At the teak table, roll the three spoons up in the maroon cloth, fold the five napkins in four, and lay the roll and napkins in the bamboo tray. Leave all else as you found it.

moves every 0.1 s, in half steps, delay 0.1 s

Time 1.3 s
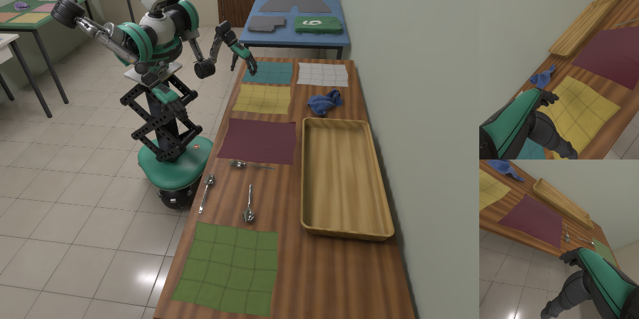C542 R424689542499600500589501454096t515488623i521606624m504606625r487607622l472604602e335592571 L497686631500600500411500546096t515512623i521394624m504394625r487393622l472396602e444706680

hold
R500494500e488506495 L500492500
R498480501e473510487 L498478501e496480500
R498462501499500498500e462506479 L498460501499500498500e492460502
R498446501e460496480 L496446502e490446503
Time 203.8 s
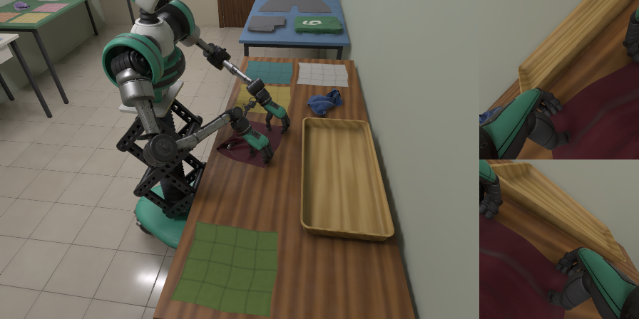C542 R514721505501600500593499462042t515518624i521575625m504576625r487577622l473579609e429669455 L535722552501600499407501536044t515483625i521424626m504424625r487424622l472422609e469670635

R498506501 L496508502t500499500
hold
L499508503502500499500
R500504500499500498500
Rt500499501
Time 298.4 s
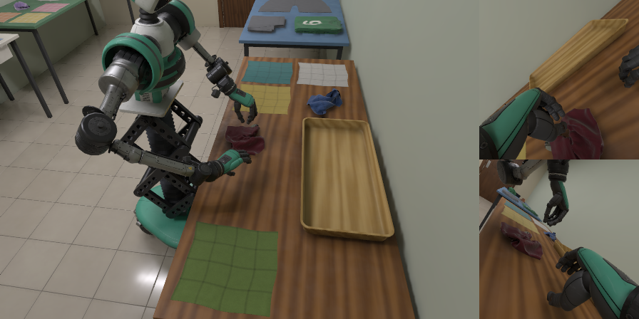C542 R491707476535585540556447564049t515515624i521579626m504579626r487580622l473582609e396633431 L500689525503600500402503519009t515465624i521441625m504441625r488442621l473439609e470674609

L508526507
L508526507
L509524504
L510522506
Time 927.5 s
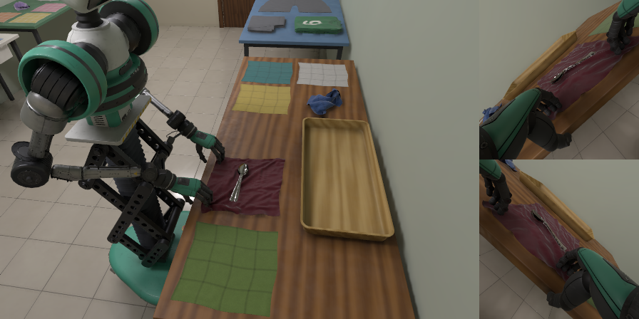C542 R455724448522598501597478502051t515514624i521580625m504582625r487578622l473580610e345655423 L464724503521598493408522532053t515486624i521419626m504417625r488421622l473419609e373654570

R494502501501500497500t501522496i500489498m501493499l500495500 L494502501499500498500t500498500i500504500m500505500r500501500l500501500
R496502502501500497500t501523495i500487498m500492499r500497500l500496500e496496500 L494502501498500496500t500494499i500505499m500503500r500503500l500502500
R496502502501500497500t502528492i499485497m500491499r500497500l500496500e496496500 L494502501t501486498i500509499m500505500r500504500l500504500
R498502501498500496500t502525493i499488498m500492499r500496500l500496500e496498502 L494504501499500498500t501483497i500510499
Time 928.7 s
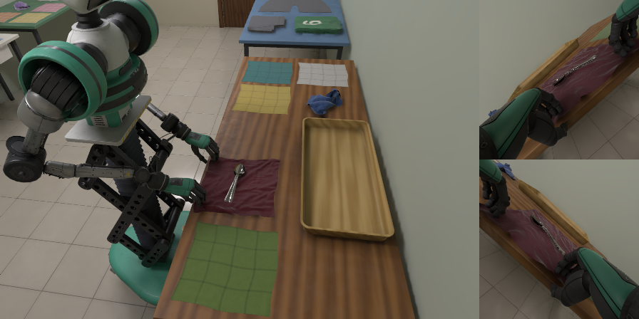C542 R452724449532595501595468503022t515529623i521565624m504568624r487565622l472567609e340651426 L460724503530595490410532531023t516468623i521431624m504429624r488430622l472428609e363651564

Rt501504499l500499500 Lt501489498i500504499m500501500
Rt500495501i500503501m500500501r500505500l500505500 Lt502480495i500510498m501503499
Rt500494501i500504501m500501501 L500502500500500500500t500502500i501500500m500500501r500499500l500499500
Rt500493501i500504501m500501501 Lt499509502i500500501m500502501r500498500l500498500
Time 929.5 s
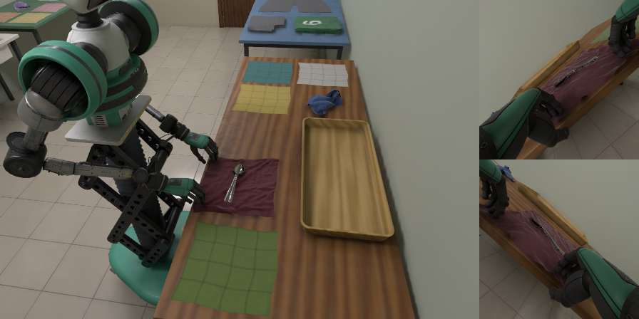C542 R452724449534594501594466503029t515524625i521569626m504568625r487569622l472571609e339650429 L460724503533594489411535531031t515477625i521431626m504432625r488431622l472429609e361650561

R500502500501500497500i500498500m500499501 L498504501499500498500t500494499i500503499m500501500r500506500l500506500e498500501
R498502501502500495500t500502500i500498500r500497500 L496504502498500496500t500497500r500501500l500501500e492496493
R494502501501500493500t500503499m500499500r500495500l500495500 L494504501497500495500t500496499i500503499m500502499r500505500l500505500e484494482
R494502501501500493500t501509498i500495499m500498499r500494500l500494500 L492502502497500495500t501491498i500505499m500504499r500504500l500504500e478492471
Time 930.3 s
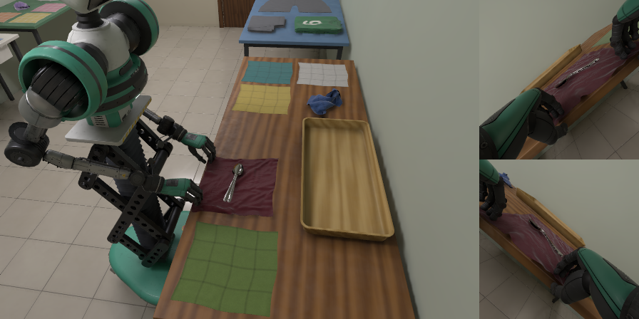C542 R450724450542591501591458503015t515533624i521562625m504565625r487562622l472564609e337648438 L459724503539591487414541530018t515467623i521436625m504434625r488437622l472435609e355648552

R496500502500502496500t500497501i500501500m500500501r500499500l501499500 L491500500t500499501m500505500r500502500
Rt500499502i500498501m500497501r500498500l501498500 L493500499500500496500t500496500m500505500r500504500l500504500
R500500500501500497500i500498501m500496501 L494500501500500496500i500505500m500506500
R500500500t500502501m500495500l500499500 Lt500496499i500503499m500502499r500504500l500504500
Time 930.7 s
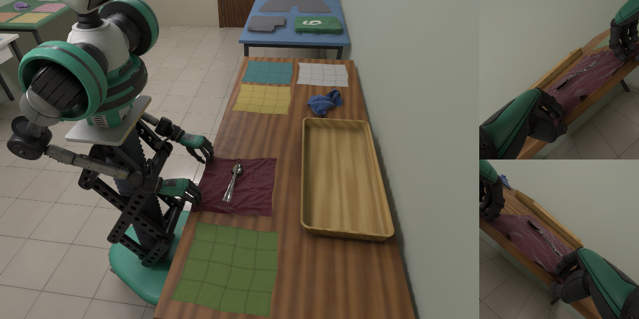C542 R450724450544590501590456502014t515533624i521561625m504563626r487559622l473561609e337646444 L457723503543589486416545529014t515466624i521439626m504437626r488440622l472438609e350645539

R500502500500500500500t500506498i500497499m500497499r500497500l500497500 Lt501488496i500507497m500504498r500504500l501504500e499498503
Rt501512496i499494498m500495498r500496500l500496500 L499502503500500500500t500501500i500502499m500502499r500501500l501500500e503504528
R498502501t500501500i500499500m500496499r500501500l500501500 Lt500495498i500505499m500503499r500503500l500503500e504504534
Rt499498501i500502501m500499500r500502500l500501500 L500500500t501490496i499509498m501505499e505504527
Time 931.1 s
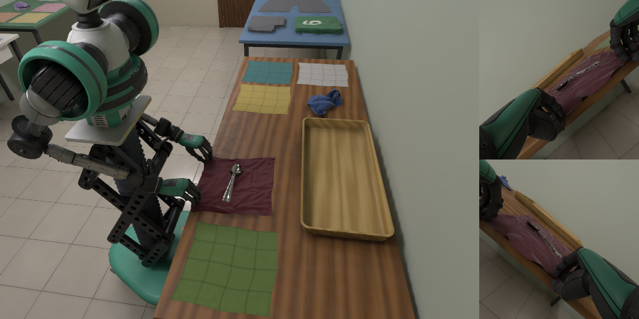C542 R450724450545589501589455502006t516538623i521557625m504560625r487556622l473558609e337646445 L457723503544589485416546529005t515460623i521442625m504440625r488444622l473441609e350644537

Rt500504499i500499500m500498500r500499500l500498500 Lt502481492i499513496m501507498e505504522
Rt500507498i500497499m500498499r500496500l500496500 Lt502486494i499510496m500505498e505504518
Rm500497499 Lt502490496i500509497m500503499r500501500l500501500
Rm500498499 Lt501494498i500507497r500502500l500502500e505504513
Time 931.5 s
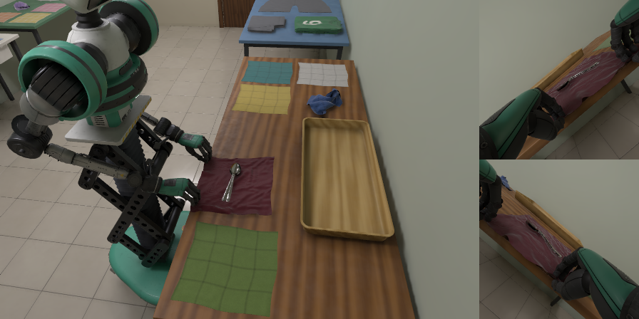C542 R449724450545589501589455502004t515538624i521557625m504559625r487555622l473556609e336646445 L457723503544589485416546529000t515455621i521444625m504444624r488446622l472444609e350645542

Lt501498499i500505498m500501500
Rt500504499 Lt501500501i499504499m500500501e506504515
Rt500503499i500499500m500499500 Lt500503502i499503500
Rt500502499 Lt500503502m500499501e505504513
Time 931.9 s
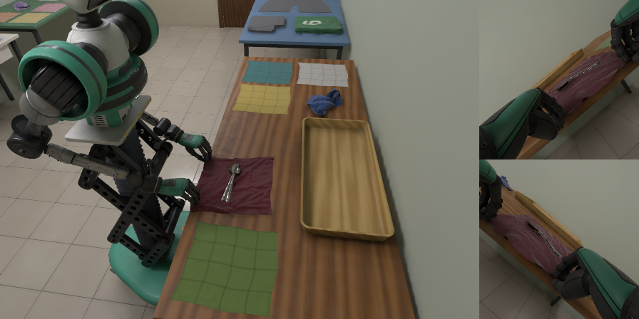C542 R449724450545589501589455502003t515539624i521556625m504559625r487554622l473556609e336646445 L457723503544589485416546529000t515456621i521444625m504444624r488448622l472446609e351645544

Rt500501500 Lt501503501r500501500l501501500
Rr500499500l500499500 L503504501m500500501r500502500e505504513
Rt500501500i500501500 Lt500502500i500502499e506502512
Ri500501500 Lt500502501l500501500
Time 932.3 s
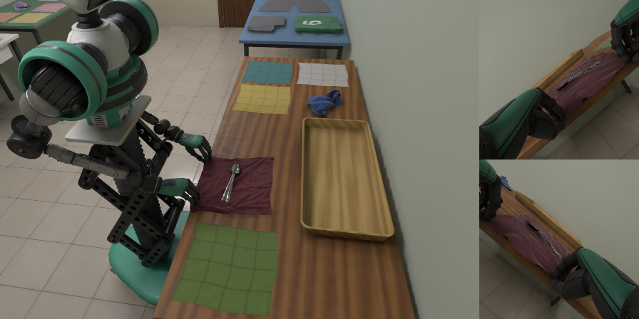C542 R449724450545589501589455502004t515538624i521556625m504559625r487553622l473555609e336646445 L457723503544589485416546529000t515459623i521445625m504443625r488449622l473447609e351646546

Rt499500500 Le506504515
hold
Lt500501500e508506520
Lt500503501i501496501m500498501r500493500l500492500e510504524
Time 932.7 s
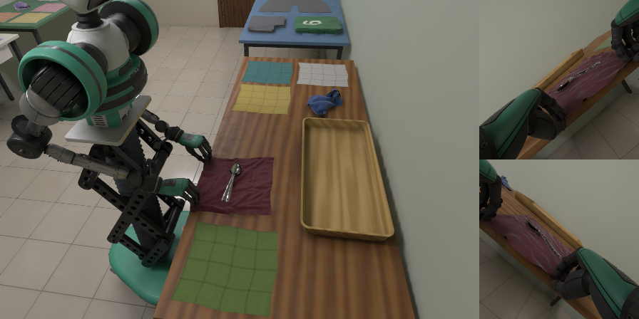C542 R449724450545589501589455502005t515538624i521557625m504559625r487553621l473555609e336646445 L457723503544589485416546529002t515461624i521446625m504443625r488450622l473447609e352646549

Rt500503499i500498500 L500504500500500500500t500501501i501497501m500500501r500494500l500495500
Rt501506498i500496499m500498500 L498504501499500498500l500495500e512502528
L498502501t500495500i500504500m500504500r500505500l500506500e511502526
Lt500493500i500506500m500505500r500505500l500506500e507502517
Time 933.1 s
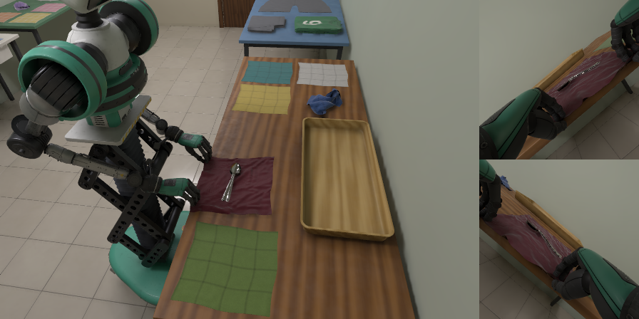C542 R449723450545589501589455502003t515539624i521556625m504558625r487553621l473555609e336646445 L456723503545588485417547529005t515462625i522443626m504443626r488444622l472442610e354646553

Li500506500m500501500r500506500l500506500
L500504500t500494500i500507499m500500499r500505500l500505499
Lt501494498i499505498m500503498
Lt502484493i498511495m500507497
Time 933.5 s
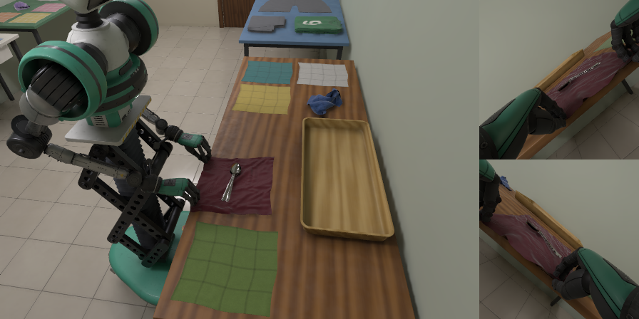C542 R449723450545589501589455502002t516539624i521555625m504558625r487553621l473555609e336646445 L456723503545588485417548528000t514458626i522446627m504443626r487451622l472450609e354646555

Lt504471487i497519492m500512496
Lt505466484i498522491m501512496
hold
hold
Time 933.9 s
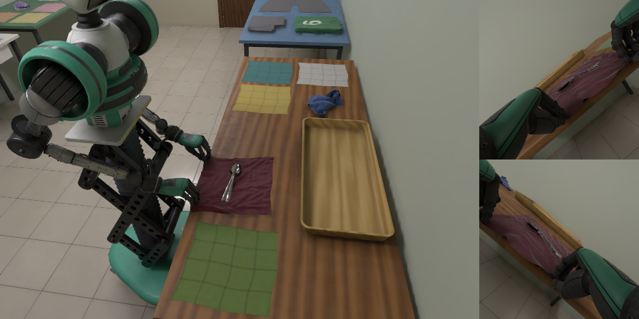C542 R449723450545589501589455502002t516539624i521555625m504558625r487553621l473555609e336646445 L456723503545588485417548528000t514454624i523448626m504446626r487453622l472451609e354646555

hold
Li498521491m500512495
hold
hold
hold
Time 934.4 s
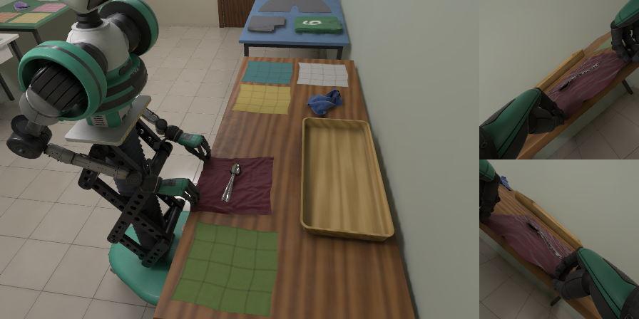C542 R449723450545589501589455502002t516539624i521555625m504558625r487553621l473555609e336646445 L456722503545588485417548529000t512454624i522449626m503445626r487453622l472451609e354646555

hold
Lt506468485m502512495
hold
Le514504522
Lt507468484i497518491m502513494e526508541
Le534508552
L502506499e540508556
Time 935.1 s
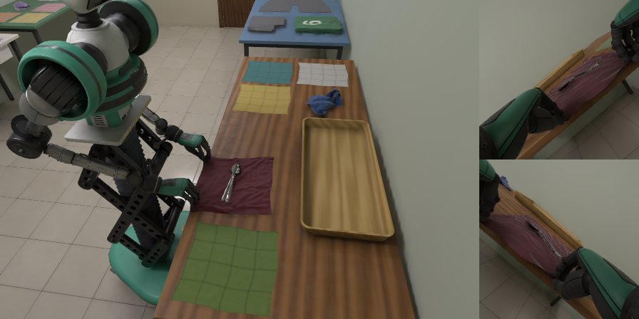C542 R449723450545589501589455502002t516539624i521555625m504558625r487553621l473555609e336646445 L456723503545588485417548529000t512453624i522451625m503445626r487453622l472451609e356647559

Le549508560
R504502498501500502500 Lm501514494e549508555
L502502499
R505500497500500504500 L504500500
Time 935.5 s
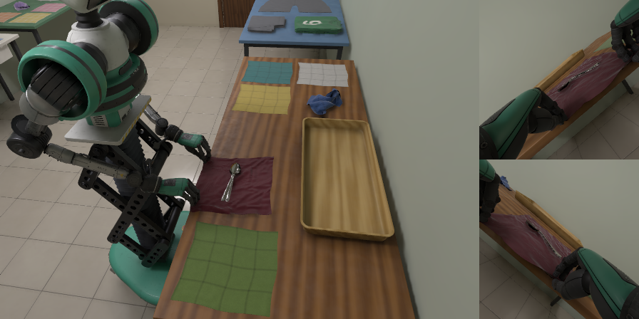C542 R449723450545590501590455502002t516539624i521555624m504558625r487553621l473555609e336646445 L456723503545588485417547529000t512453624i523452625m503445627r487453622l472451609e364648570

R505498497 L504498500500500504500
R506496499500500504500 L504496500
R506494499500500504500 L504496498
R508494498500500504500 L504494498501500502500
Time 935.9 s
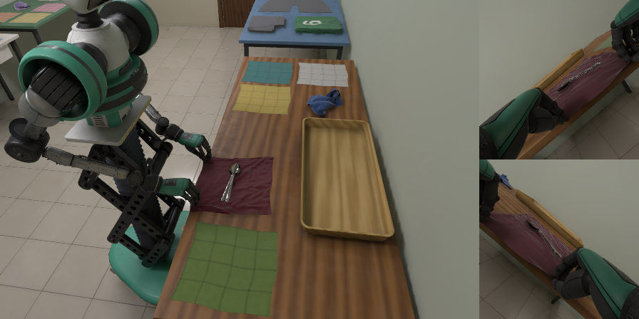C542 R449723450542591501591458502001t516539624i521554624m504557625r487553621l473555609e336647441 L456722503543589485416546529000t511452624i522452625m502445627r487453622l472451609e364648571

R508494498t500505499 L504494498
R508492498500500504500t500506499m500499500 L502492499502500504500
R508490498500500504500t500505499 L504490500503500505500
R508488498499500507500r500499500l500499500 L508488498502500508500
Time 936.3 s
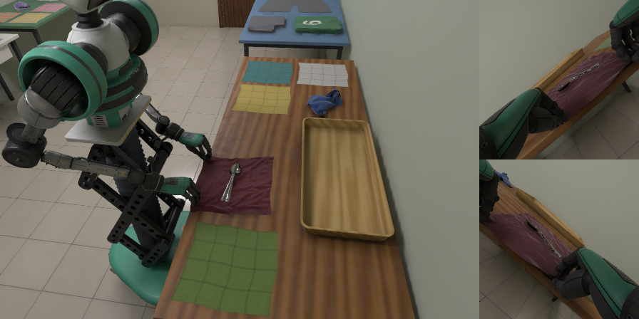C542 R450722450539592501592461502001t516540624i521554624m504557625r487553621l473555609e336648435 L457721503542590486415544529000t511452624i522452625m502445627r487453622l472451609e364648570

R510486497499500507500t500507498i500498500m500499500 L509488500502500508500
R508484498499500507500 L508488498502500508500
R504486500499500507500t500506498i499496499m500499500r500499500l500499500 L506488499504500507500
R504486500499500507500t500507497i499495498m500498499r500499500l500499500 L508486498504500507500
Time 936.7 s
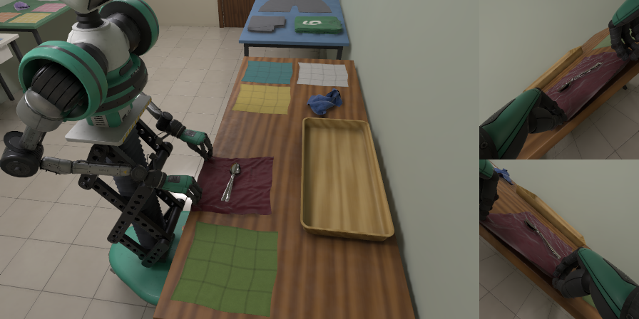C542 R451720449535594501594465502000t516542623i521555625m504555625r487552621l472554609e337649427 L458719503537592487413539530000t511452624i522452625m502445627r487453622l472451609e365648572

R504486500499500507500t501508497i499494498 L506486499503500510500
R504488500501500506500t501509497m500498499r500499500l500499500 L506488499502500508500
Rt501510497i500493498
Rt502510496
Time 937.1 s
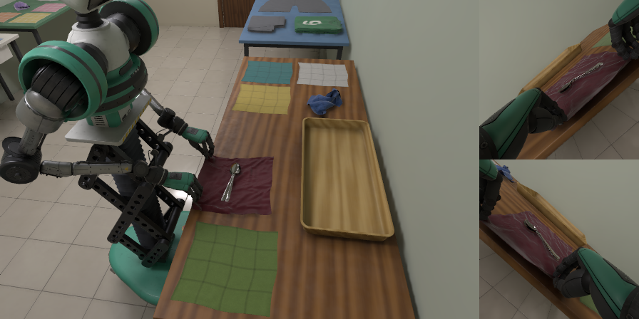C542 R452717449530595501595470502000t515544623i521554625m504554624r487551622l472553609e339650422 L459717503532594489411534530000t511452624i522452625m502445627r487453622l472451609e370648576

hold
Ri499492497m500498499r500499500l500499500
hold
hold
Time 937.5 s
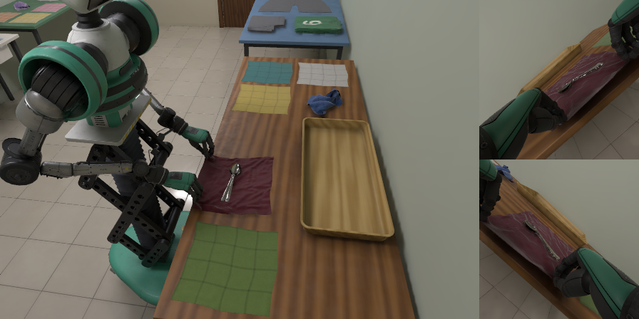C542 R452717449530595501595470502000t515545622i521555626m504554624r487550622l472552609e339650422 L459716503532594489411533531000t511452624i522452625m502445627r487453622l472451609e371648577

Rt502509497
hold
Rm501498500
hold
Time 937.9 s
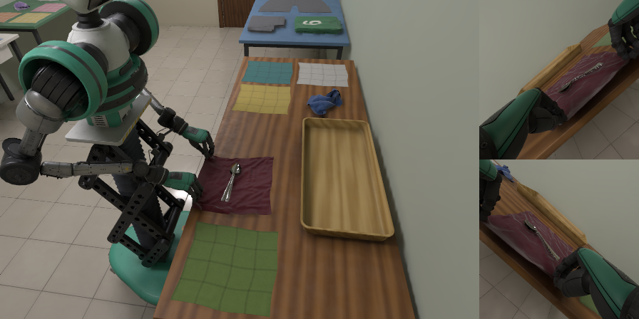C542 R452717449530595501595470502000t515546622i521555626m504554624r487549622l472551609e339650422 L459716503532594489411533530000t511452624i522452625m502445627r487453622l472451609e371648576

hold
Rm500497499
hold
hold
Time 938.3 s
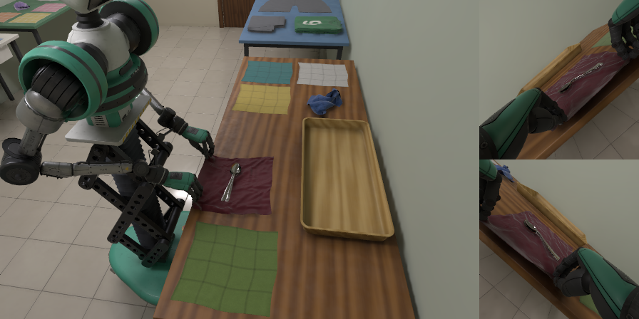C542 R452717449530595501595470502000t515546623i521555625m504554625r487549622l472551609e339650422 L459716503532594489411533530000t511452624i522452625m502445627r487453622l472451609e371648576

hold
hold
hold
hold
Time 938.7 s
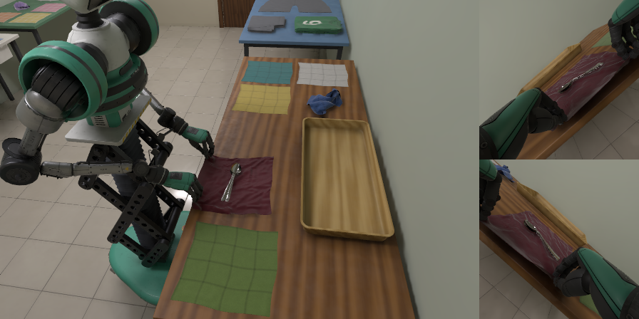C542 R452717449530595501595470502000t514546623i521555625m504554625r487549622l472551609e339650422 L459716503532594489411533530000t511452624i522452625m502445627r487453622l472451609e371648576

hold
hold
hold
hold
hold
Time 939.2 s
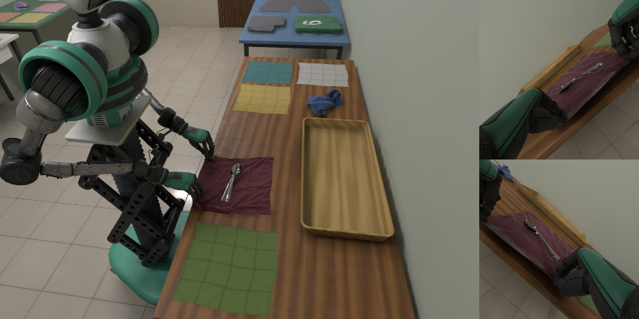C542 R452717449530595501595470502000t514546623i521555625m504554625r487549622l472551609e339650422 L459716503532594489411533530000t511452624i522452625m502445627r487453622l472451609e371648576

hold
hold
Ri499492497
Rt502512495i499490496m500496498
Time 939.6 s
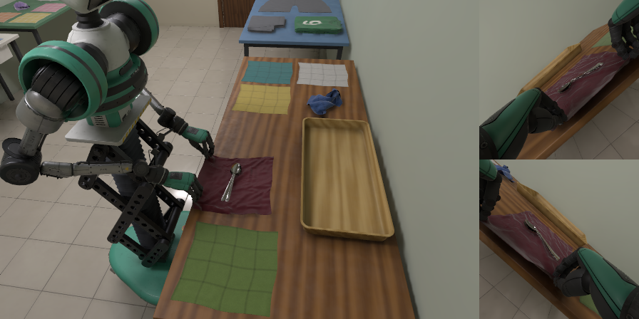C542 R452717449530595501595470502000t514546623i521554625m504554625r487549622l472551609e339650422 L459716503532594489411533530000t511452624i522452625m502445627r487453622l472451609e371648576

Rt502509496i499492497m500497498
Rt502510496i500491497
Rt502509496i500492497
hold
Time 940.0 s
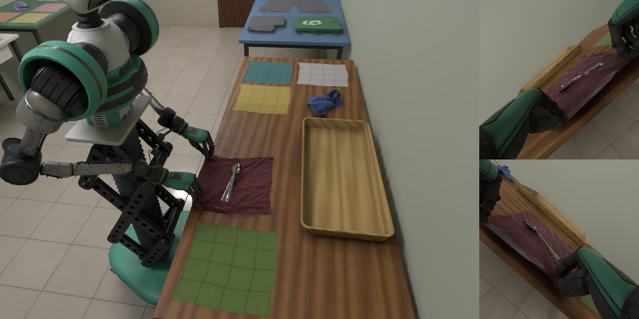C542 R452717449530595501595470502000t514546623i521554625m504554625r487549622l472551609e339650422 L459716503532594489411533530000t511452624i522452625m502445627r487453622l472451609e371648576

hold
Rt502509497
hold
hold
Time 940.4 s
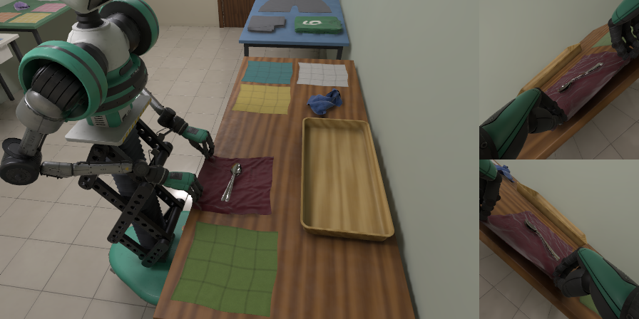C542 R452717449530595501595470502000t514546622i522554625m504554625r487549622l472551609e339650422 L459716503532594489411533530000t511452624i522452625m502445627r487453622l472451609e371648576

hold
hold
hold
hold
